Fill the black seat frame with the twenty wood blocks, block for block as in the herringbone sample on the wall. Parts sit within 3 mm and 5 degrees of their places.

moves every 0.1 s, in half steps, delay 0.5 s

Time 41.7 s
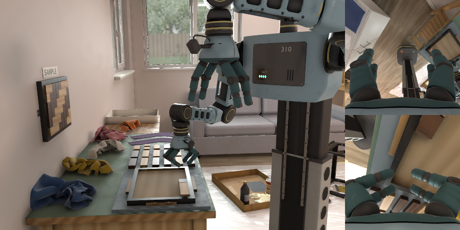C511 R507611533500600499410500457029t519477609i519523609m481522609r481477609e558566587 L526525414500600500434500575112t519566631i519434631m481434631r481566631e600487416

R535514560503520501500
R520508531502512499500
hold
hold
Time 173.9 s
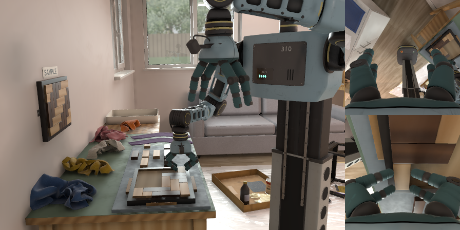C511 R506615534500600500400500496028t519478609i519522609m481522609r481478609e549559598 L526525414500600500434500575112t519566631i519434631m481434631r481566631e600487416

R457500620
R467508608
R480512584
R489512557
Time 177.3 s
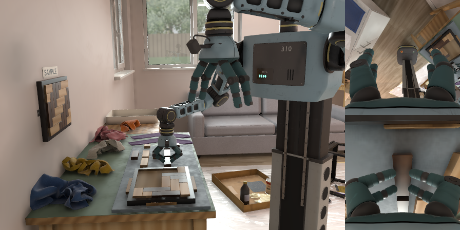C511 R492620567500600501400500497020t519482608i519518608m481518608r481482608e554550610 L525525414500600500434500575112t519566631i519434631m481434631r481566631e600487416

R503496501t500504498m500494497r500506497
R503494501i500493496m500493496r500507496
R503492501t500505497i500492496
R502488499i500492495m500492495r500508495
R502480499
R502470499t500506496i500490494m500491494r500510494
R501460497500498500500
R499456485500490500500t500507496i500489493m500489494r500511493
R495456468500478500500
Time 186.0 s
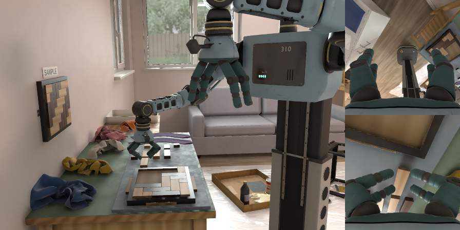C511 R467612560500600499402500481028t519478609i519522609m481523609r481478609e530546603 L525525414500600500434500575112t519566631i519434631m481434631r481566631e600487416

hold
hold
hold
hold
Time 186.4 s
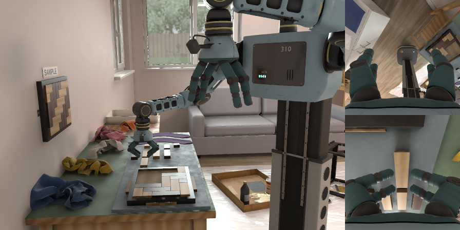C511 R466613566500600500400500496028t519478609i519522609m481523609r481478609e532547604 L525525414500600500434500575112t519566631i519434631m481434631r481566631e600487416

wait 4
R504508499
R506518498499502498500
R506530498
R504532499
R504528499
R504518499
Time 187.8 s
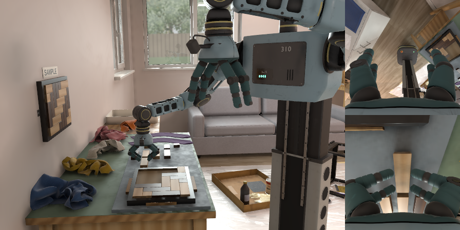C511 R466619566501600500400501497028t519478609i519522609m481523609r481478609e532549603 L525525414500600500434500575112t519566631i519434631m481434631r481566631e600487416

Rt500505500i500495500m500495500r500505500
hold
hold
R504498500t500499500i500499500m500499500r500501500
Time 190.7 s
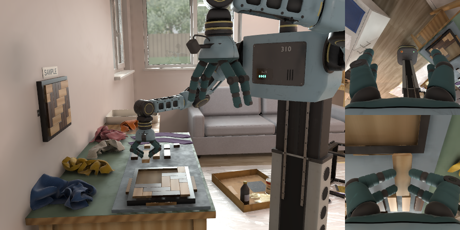C511 R471609550500600501400500497020t519482609i519518609m481518609r481482609e530550600 L525525414500600500434500575112t519566631i519434631m481434631r481566631e600487416

R535506393499498503500
R531512412m500489493r500511492
R522514439
R514510463
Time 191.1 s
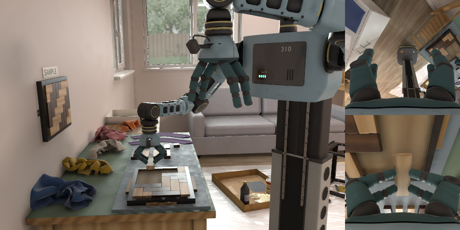C511 R478609531501600501400501497020t519482609i519518609m481518609r481482609e527555589 L525525414500600500434500575112t519566631i519434631m481434631r481566631e600487416

R508504482
hold
hold
hold
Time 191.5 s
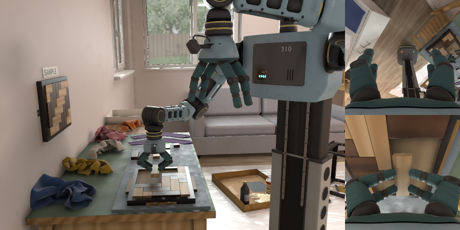C511 R482611516500600501400500496020t519482608i519518609m481518609r481482609e526559579 L525525414500600500434500575112t519566631i519434631m481434631r481566631e600487416

hold
hold
hold
hold
hold
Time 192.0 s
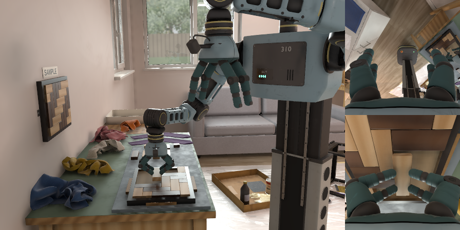C511 R483612513499600500400500496020t519482608i519518609m481518609r481482609e526560577 L525525414500600500434500575112t519566631i519434631m481434631r481566631e600487416

R503498503
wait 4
R500500500500502500500
R500502500
R500506500499504498500
R500508500
R502512499
R504512499500500500500
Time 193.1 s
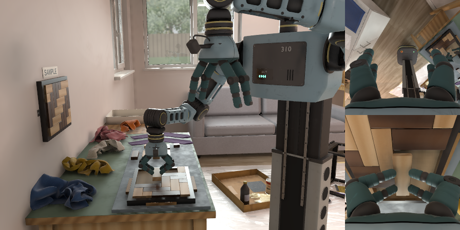C511 R483612514500600500400500496020t519482608i519518609m481518609r481482609e526560577 L525525414500600500434500575112t519566631i519434631m481434631r481566631e600487416

R504514499
R506514498
R506512498
R506508498
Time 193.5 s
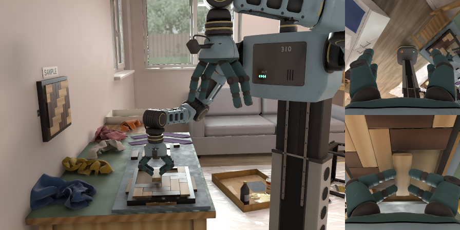C511 R483613514500600500400500498020t519482608i519518609m481518609r481482609e526560577 L525525414500600500434500575112t519566631i519434631m481434631r481566631e600487416

R504506499
hold
hold
hold
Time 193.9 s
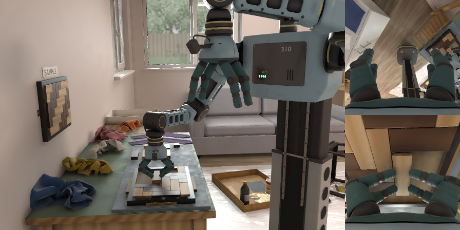C511 R483615513500600500400500498020t519482608i519518609m481518609r481482609e527561576 L525525414500600500434500575112t519566631i519434631m481434631r481566631e600487416

Ri500489494m500489492
Rt500503498i500495497m500495496r500506496
Rt500499500i500501500m500501500r500499500
Rt500497500i500503500m500503500r500497500
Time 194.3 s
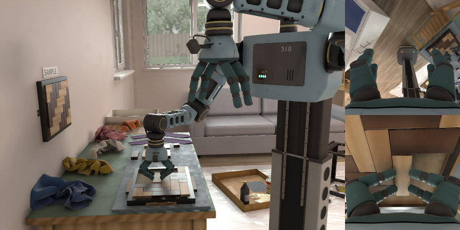C511 R484616513500600500400500498020t519482608i519518609m481518609r481482609e527561576 L525525414500600500434500575112t519566631i519434631m481434631r481566631e600487416

Rt500496500i500504500m500504500r500496500
Rr500496500
hold
R503498501
R503496501
R501488504
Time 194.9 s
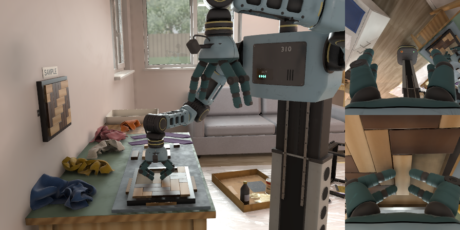C511 R483617513500600500400500498024t519480608i519520609m481520609r481480609e527561576 L525525414500600500434500575112t519566631i519434631m481434631r481566631e600487416

R503476508
R503468526
R505466554
R500474587
R490484617
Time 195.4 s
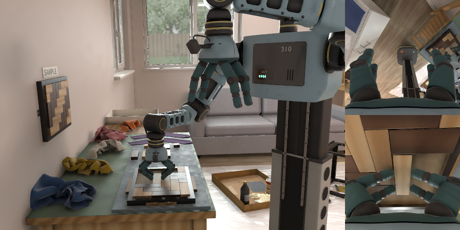C511 R483616513500600500400500498028t519478609i519522609m481522609r481478609e527561576 L525525414500600500434500575112t519566631i519434631m481434631r481566631e600487416

R476492639
R468496650
R469496659
R476498667502498499500
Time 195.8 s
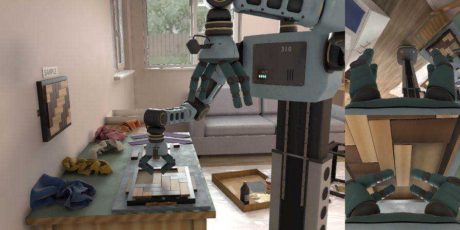C511 R484612518500600500400500498028t519478609i519522609m481522609r481478609e527560580 L525525414500600500434500575112t519566631i519434631m481434631r481566631e600487416

R489498672
R504498678
R518496677
R533496676
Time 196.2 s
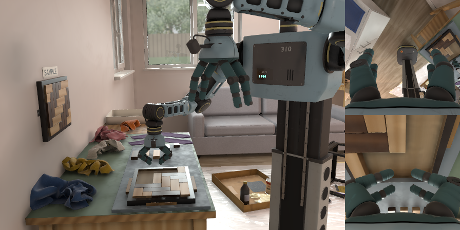C511 R480611540500600499400500498028t519478609i519522609m481522609r481478609e531554595 L525525414500600500434500575112t519566631i519434631m481434631r481566631e600487416

R547498668
R556498658e601482527
R556500652504500500500e596498507
R551504650e583512493
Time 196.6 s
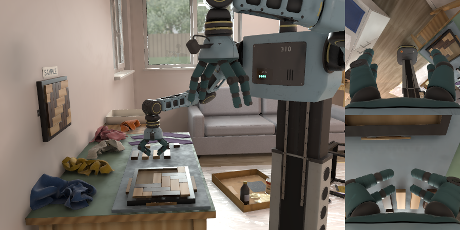C511 R478610570501600499400501497028t519478608i519522609m481522609r481478609e542544612 L525525414500600500434500575112t519566631i519434631m481434631r481566631e600487416

R539510641e556512490
R529518624502500499500
R517520594
R512516562
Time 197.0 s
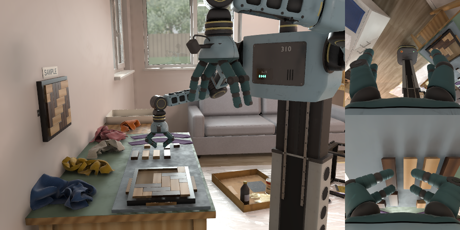C511 R485610596500600499400500497028t519478608i519522609m481522609r481478609e558541617 L526525414500600500434500575112t519566631i519434631m481434631r481566631e600487416

R508510533
hold
hold
R503500501
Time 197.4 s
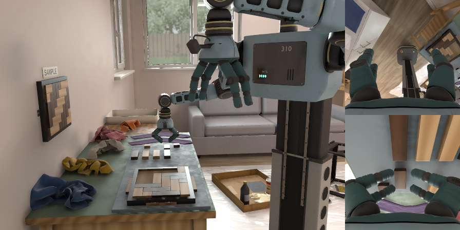C511 R490612617500600499400500497028t519478608i519522609m481522609r481478609e565542616 L525525414500600500434500575112t519566631i519434631m481434631r481566631e600487417

hold
hold
hold
R503510497
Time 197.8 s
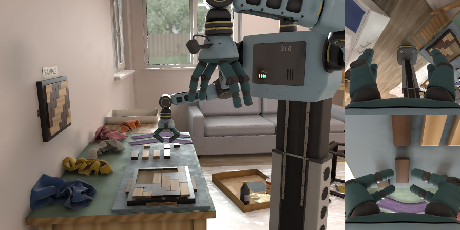C511 R490613621500600500400500497028t519478608i519522609m481522609r481478609e565541616 L526525414500600500434500575112t519566631i519434631m481434631r481566631e600487416

R503520497
R503530497
R502534499
R501528497
R502520499
hold
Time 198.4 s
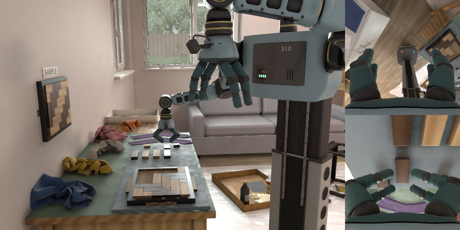C511 R490614621500600500400500497028t519478608i519522609m481522609r481478609e565542616 L525525414500600500434500575112t519566631i519434631m481434631r481566631e600487416

hold
hold
hold
Rt500504500i500495500m500495500r500505500
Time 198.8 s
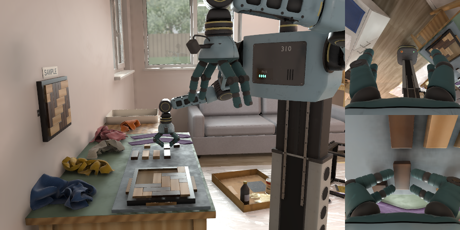C511 R490620621500600500400500497028t519478608i519522609m481522609r481478609e564544615 L525525414500600500434500575112t519566631i519434631m481434631r481566631e600487416

hold
Rt500504500i500495500
Rt500501500i500499499m500499499r500501499
Rt500501499i500497498m500497498r500503498
hold
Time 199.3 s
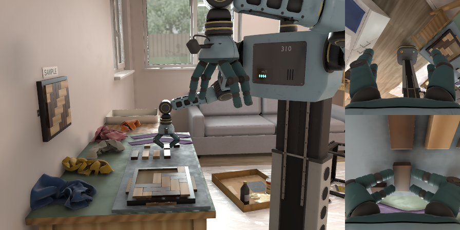C511 R490620621500600500400500497027t519479608i519522609m481522609r481478609e564544615 L525525414500600500434500575112t519566631i519434631m481434631r481566631e600487416

Rt500503499i500496498m500496498r500504498
hold
R504498499t500503499i500496498m500496498r500504498
Ri500495498m500495498r500505498
Rt500504498i500494497r500506497
R502496499m500494497
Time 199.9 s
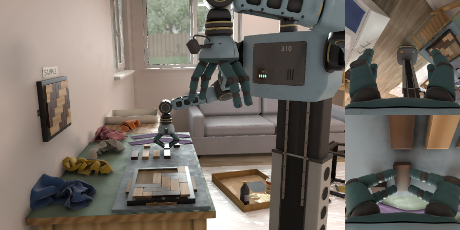C511 R490620621500600500400500497020t519482608i519518608m481518608r481482608e564544615 L525525414500600500434500575112t519566631i519434631m481434631r481566631e600487417

R503494501i500493496m500493496r500507496
R503492501
R503488501t500505497i500491496m500491496r500508496
R502480499
R501470497t500506496i500490494m500490494r500510494
R502460493500498500500
R499456481500492500500t500507495i500489492m500489492r500511493e505496502
R496458459500484500500e504510492
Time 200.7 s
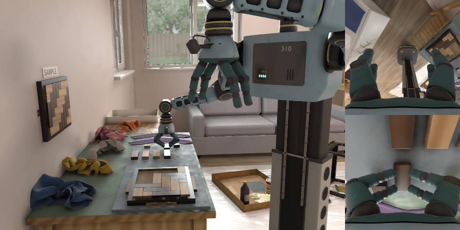C511 R490619621500600500400500497020t519482608i519518609m481518608r481482608e564543615 L525525414500600500434500575112t519566631i519434631m481434631r481566631e600487416

R492464433500474500500e497514491
R486476405500464500500
R482486387500456500500
R475494381500452500500
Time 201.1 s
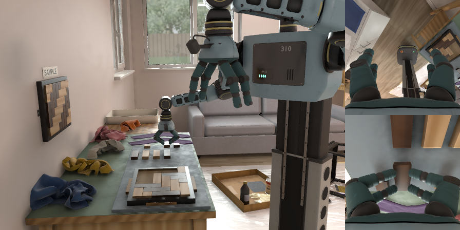C511 R490615620500600500400500496020t519482608i519518609m481518609r481482608e565542616 L525525414500600500434500575112t519566631i519434631m481434631r481566631e600487416

R470498379500452500500
R464498379498452501500
R463498377498452501500
R464498375498450501500
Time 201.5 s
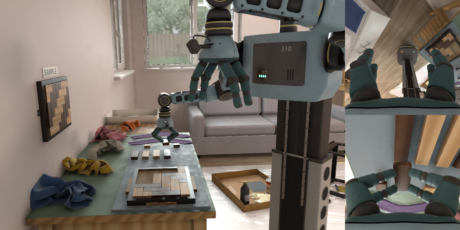C511 R488609609500600501402500482020t519482608i519518609m481518609r481482608e565544615 L526525414500600500434500575112t519566631i519434631m481434631r481566631e600487417

R470498372498450501500
R478498370498450501500
R486498369498450501500
R495498370497450499500
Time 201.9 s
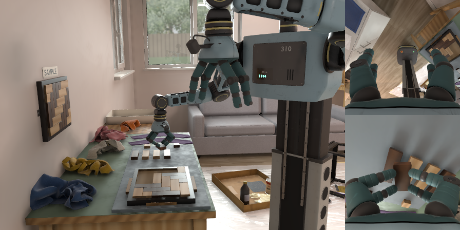C511 R483609590500600501410500456020t519482608i519518609m481518609r481482608e557545614 L525525414500600500434500575112t519566631i519434631m481434631r481566631e600487417

R501496370497450499500
R502496371498450501500e424504451
R498498373498452501500
R490498376498452501500
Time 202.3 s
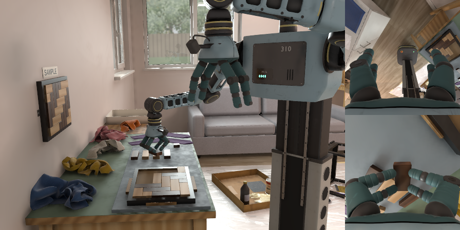C511 R478610567500600501428501431020t519482608i519518609m481518609r481482608e541546610 L525525414500600500434500575112t519566631i519434631m481434631r481566631e600487416

R486498375498452501500
R483498374498450501500
R482498370498450501500
R480496371498450501500
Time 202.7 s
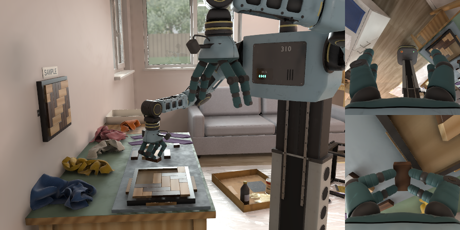C511 R478609546500600501450501414020t519482608i519518609m481518609r481482608e529547602 L525525414500600500434500575112t519566631i519434631m481434631r481566631e600487416

R481500379498454501500
R485508395498458501500
R490512421498468501500
R496512448498480501500t500507496m500488491r500510494
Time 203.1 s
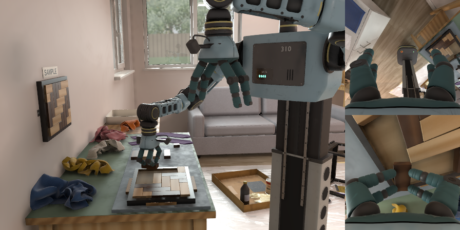C511 R475610526500600501475501403020t519482608i519518609m481518609r481482608e520551588 L525525414500600500434500575112t519566631i519434631m481434631r481566631e600487416

R499506473498488501500
R500502487
R502500495
hold
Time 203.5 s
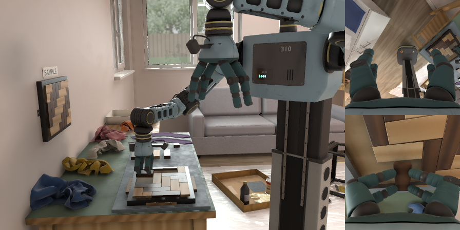C511 R472611510500600501496501400020t519482608i519518609m481518609r481482608e515553575 L525525414500600500434500575112t519566631i519434631m481434631r481566631e601487416

hold
hold
hold
hold
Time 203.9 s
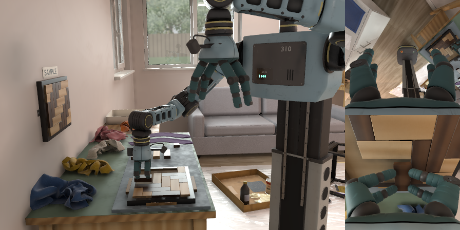C511 R471612505500600501503501400020t519482608i519518609m481518609r481482609e514553569 L526525414500600500434500575112t519566631i519434631m481434631r481566631e601487416

hold
R501498504500502500500
R501502504
R501506504
R505510502
R507510502
R508512499
R506512498
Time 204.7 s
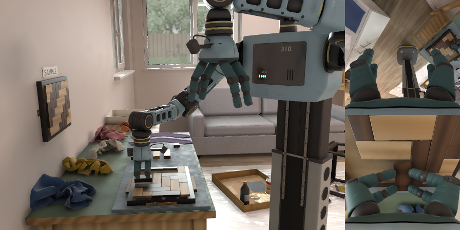C511 R471612505500600500503500400020t519482608i519518609m481518609r481482609e514553569 L525525414500600500434500575112t519566631i519434631m481434631r481566631e601487416

R503512497
R503510497
R502506499
R503504501
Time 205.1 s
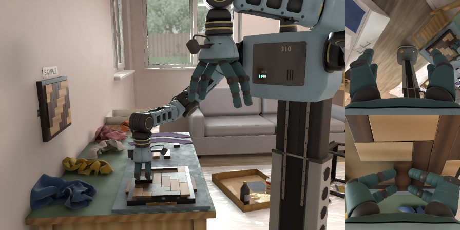C511 R472614505500600500502500400020t519482608i519518609m481518609r481482609e515553569 L525525414500600500434500575112t519566631i519434631m481434631r481566631e601487416

hold
hold
hold
Rt500505497i500490494m500490493r500508496
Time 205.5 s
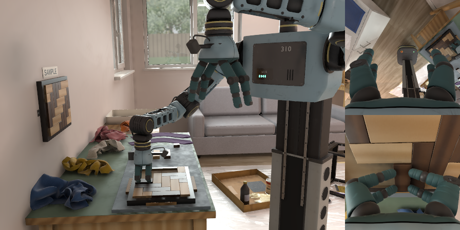C511 R472616505500600500502500400020t519482608i519518609m481518609r481482609e515554568 L525525414500600500434500575112t519566631i519434631m481434631r481566631e601487416

R502498499t500502499i500496498m500496498r500503499
Rt500499500i500501500m500501500r500499500
Rt500497500i500503500m500503500r500497500
Rt500496500i500504500m500504500r500496500
Rt500497500i500504500m500504500
hold
